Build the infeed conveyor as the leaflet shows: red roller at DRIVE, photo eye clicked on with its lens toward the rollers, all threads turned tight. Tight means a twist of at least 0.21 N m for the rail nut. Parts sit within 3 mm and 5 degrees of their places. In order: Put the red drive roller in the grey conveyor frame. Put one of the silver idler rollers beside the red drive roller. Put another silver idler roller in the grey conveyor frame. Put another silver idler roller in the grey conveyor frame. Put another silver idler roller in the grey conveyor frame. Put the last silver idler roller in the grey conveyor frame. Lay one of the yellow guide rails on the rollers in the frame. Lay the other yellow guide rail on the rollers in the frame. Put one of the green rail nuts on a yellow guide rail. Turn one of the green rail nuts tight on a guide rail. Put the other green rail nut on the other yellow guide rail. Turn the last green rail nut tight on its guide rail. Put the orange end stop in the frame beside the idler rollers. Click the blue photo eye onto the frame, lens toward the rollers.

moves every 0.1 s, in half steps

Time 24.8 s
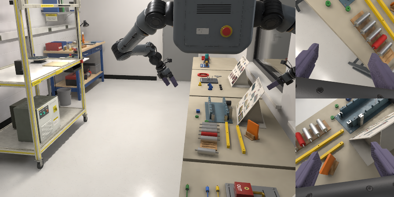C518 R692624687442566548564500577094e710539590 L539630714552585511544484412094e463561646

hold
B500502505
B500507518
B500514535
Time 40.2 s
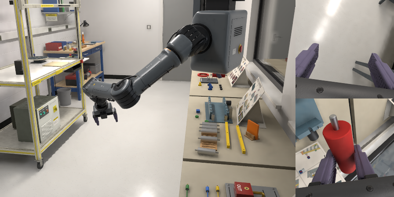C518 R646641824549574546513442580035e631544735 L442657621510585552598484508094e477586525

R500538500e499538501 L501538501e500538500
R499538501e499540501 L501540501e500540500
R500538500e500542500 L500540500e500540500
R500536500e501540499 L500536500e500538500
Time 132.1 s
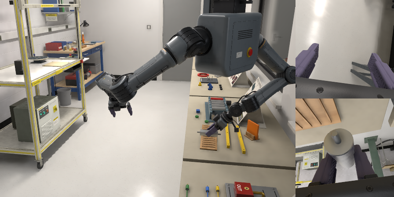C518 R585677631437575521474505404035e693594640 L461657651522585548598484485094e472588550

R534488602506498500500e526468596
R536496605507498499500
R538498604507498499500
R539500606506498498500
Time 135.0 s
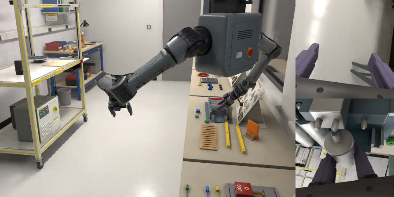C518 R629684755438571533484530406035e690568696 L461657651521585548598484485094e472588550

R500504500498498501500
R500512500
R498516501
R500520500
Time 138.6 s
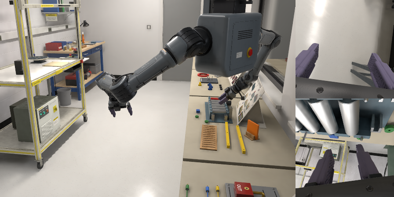C518 R630671755438571532485529406043e689552704 L461657651522585549598484485094e472588550

R499480498
hold
R500498500
hold
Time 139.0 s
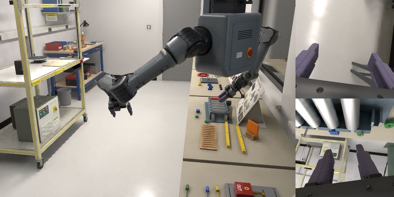C518 R630668755437571532484529406043e687548706 L461657651522585548598484485094e472588550

hold
B503504496
B510514485
B519526472
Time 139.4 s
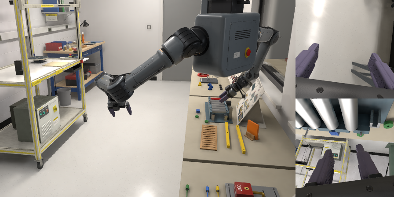C518 R631668753439571534482529406043e686548704 L459658654523585548597484482094e468588551

B526536461
B530542455
B531543454
B528538459
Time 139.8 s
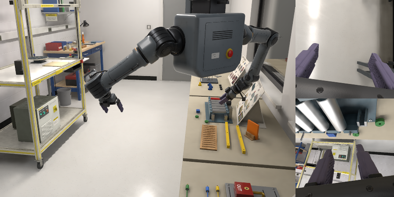C518 R629668744443571541471529409043e678548688 L447657667528585545594484471094e443588565

B521529469
B512516482
hold
hold
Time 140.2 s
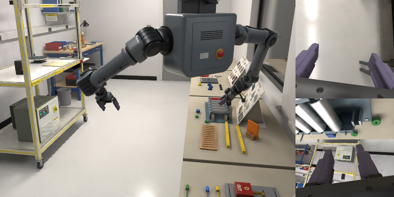C518 R628668740446571545465529411043e674548680 L441657674531585543592484465094e431588573

hold
hold
hold
hold
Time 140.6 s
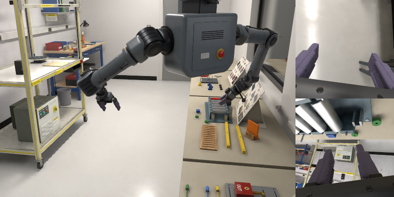C518 R629668740446571545465529411043e674548681 L442657674531585543592484465094e432588572

R500504487499508502493
R498508473499516504500
R498514458499524507500
R495516451499530507500
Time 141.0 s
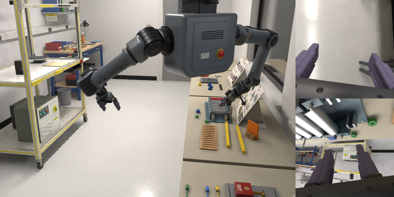C518 R628671734450570551452527417039e675549679 L442657674531585543592484465094e431588572

R496518444499534507500
R495518441498536509500
R497520439498536509500
R497520442498536509500
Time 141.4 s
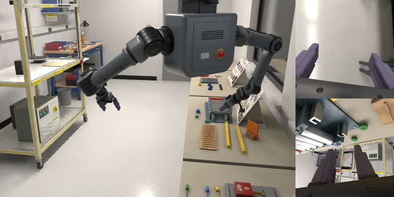C518 R627675721461568563430522433036e678556672 L442657674531585543592484465094e431588572

R495518441498536509500
R497518439498536509500
R497520439499536507500
R497520439499536507500
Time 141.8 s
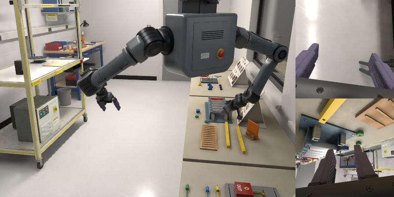C518 R627679707476566571413517454036e681566658 L442657674531585543592484465094e431588573

R497520439500536510500
R500520439500536510500
R498520438498536509500
R498520438498536509500
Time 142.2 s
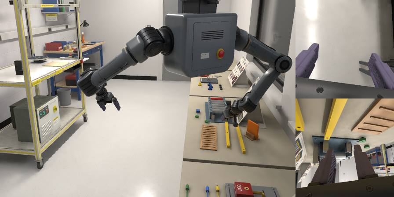C518 R626683695489566574403510477036e680578640 L442657674531585543592484465094e431588573

R498520438499536507500
R498520438499536507500
R498520438498536509500
R497518442498534509500
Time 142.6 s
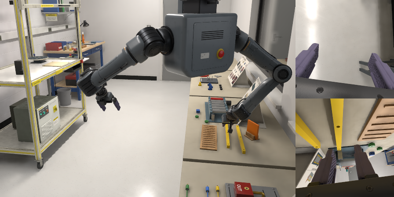C518 R626688680507567574400503507036e673588623 L442657674531585543592484465094e431588572

R497514452499528507500
R498512463499520504500
R501508476499514502500
R501504486500508500500
